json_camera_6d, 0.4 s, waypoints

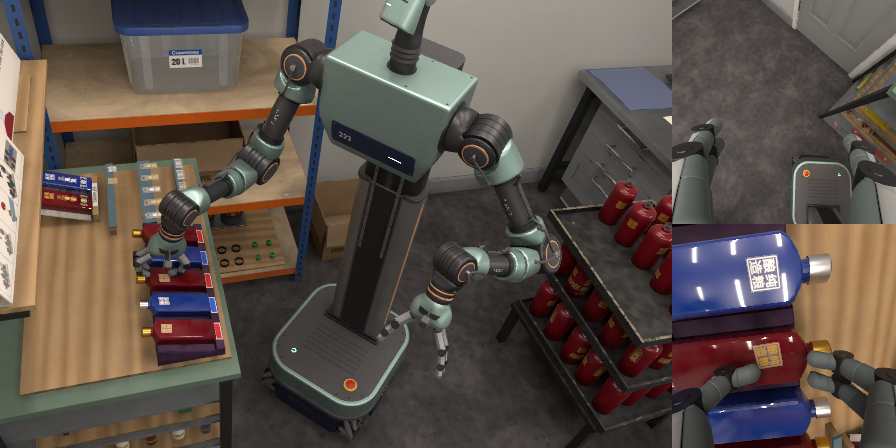R -457 129 1549, -39 70 60, -89 -12 -43, 44, tips 0 -31 129, 12 30 131, -12 30 131. L 166 285 1333, -34 87 36, -85 -45 28, 126, tips 0 75 145, 12 -74 147, -12 -74 147. Base. Camera 1331, 13 -69 -71
{"right": {"position": [-0.457, 0.129, 1.549], "rotation": [0.226, 0.705, -0.673, -0.894, -0.124, -0.431], "gripper": 0.044, "thumb": [0.000, -0.031, 0.129], "index": [0.012, 0.030, 0.131], "middle": [-0.012, 0.030, 0.131]}, "left": {"position": [0.166, 0.285, 1.333], "rotation": [-0.406, 0.208, -0.890, -0.848, -0.449, 0.282], "gripper": 0.126, "thumb": [0.000, 0.075, 0.145], "index": [0.012, -0.074, 0.147], "middle": [-0.012, -0.074, 0.147]}, "base": [0.000, 0.000, 0.000]}

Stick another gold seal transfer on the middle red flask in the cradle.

{"right": {"position": [-0.458, 0.127, 1.551], "rotation": [0.227, 0.704, -0.673, -0.894, -0.124, -0.431], "gripper": 0.045, "thumb": [0.000, -0.032, 0.129], "index": [0.012, 0.030, 0.131], "middle": [-0.012, 0.030, 0.131]}, "left": {"position": [0.166, 0.285, 1.333], "rotation": [-0.405, 0.207, -0.890, -0.848, -0.449, 0.281], "gripper": 0.126, "thumb": [0.000, 0.075, 0.145], "index": [0.012, -0.074, 0.147], "middle": [-0.012, -0.074, 0.147]}, "base": [0.000, 0.000, 0.000]}
